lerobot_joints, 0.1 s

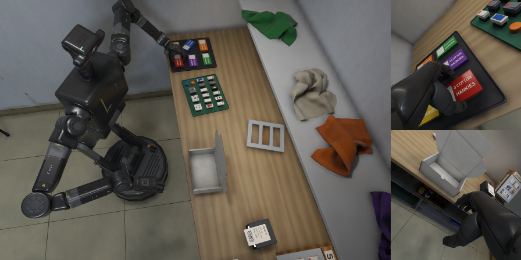R joints 35 82 -52 129 61 -44 22, 366 -278 973, 3 2 -100, 87 50 4, 79, tips 15 0 124, 21 94 126, 4 94 125, -13 94 122, -28 95 107. L joints 80 117 -132 95 27 -5 69, 140 656 835, 0 0 -100, -87 -50 0, 53, tips 16 -12 124, 20 -80 125, 4 -80 125, -13 -79 121, -28 -77 109. Torso joints 375. Base. Camera 649 -555 2234, -13 45 -88, 94 33 3
{"right_j1.pos": 35.3, "right_j2.pos": 82.4, "right_j3.pos": -52.0, "right_j4.pos": 128.7, "right_j5.pos": 60.9, "right_j6.pos": -43.9, "right_j7.pos": 22.1, "right_grip.pos": 82, "right_thumb_x.pos": 14.7, "right_thumb_y.pos": -0.2, "right_thumb_z.pos": 124.3, "right_index_x.pos": 21.1, "right_index_y.pos": 93.6, "right_index_z.pos": 125.7, "right_middle_x.pos": 3.8, "right_middle_y.pos": 94.2, "right_middle_z.pos": 125.3, "right_ring_x.pos": -12.9, "right_ring_y.pos": 94.4, "right_ring_z.pos": 121.7, "right_little_x.pos": -27.8, "right_little_y.pos": 95.1, "right_little_z.pos": 107.0, "left_j1.pos": 80.4, "left_j2.pos": 116.6, "left_j3.pos": -132.2, "left_j4.pos": 95.4, "left_j5.pos": 26.7, "left_j6.pos": -4.7, "left_j7.pos": 68.9, "left_grip.pos": 55, "left_thumb_x.pos": 15.6, "left_thumb_y.pos": -11.8, "left_thumb_z.pos": 124.4, "left_index_x.pos": 20.4, "left_index_y.pos": -79.8, "left_index_z.pos": 125.3, "left_middle_x.pos": 3.8, "left_middle_y.pos": -79.8, "left_middle_z.pos": 124.9, "left_ring_x.pos": -12.9, "left_ring_y.pos": -79.3, "left_ring_z.pos": 121.1, "left_little_x.pos": -27.6, "left_little_y.pos": -76.7, "left_little_z.pos": 108.9, "t1.pos": 375.0, "forward.pos": 0.0, "left.pos": 0.0, "turn_left.pos": 0.0}

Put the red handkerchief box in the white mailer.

{"right_j1.pos": 35.3, "right_j2.pos": 82.3, "right_j3.pos": -52.0, "right_j4.pos": 128.6, "right_j5.pos": 60.9, "right_j6.pos": -43.9, "right_j7.pos": 22.0, "right_grip.pos": 82, "right_thumb_x.pos": 14.8, "right_thumb_y.pos": 0.0, "right_thumb_z.pos": 124.3, "right_index_x.pos": 21.0, "right_index_y.pos": 93.8, "right_index_z.pos": 125.7, "right_middle_x.pos": 3.8, "right_middle_y.pos": 94.2, "right_middle_z.pos": 125.3, "right_ring_x.pos": -12.8, "right_ring_y.pos": 94.6, "right_ring_z.pos": 121.7, "right_little_x.pos": -27.8, "right_little_y.pos": 95.1, "right_little_z.pos": 107.2, "left_j1.pos": 62.4, "left_j2.pos": 119.1, "left_j3.pos": -115.8, "left_j4.pos": 101.7, "left_j5.pos": 31.4, "left_j6.pos": -4.2, "left_j7.pos": 69.8, "left_grip.pos": 40, "left_thumb_x.pos": 15.3, "left_thumb_y.pos": -25.3, "left_thumb_z.pos": 123.0, "left_index_x.pos": 20.2, "left_index_y.pos": -72.5, "left_index_z.pos": 124.7, "left_middle_x.pos": 4.0, "left_middle_y.pos": -75.8, "left_middle_z.pos": 124.2, "left_ring_x.pos": -12.6, "left_ring_y.pos": -77.6, "left_ring_z.pos": 121.3, "left_little_x.pos": -27.7, "left_little_y.pos": -76.5, "left_little_z.pos": 108.9, "t1.pos": 375.1, "forward.pos": 0.0, "left.pos": 0.1, "turn_left.pos": 0.0}
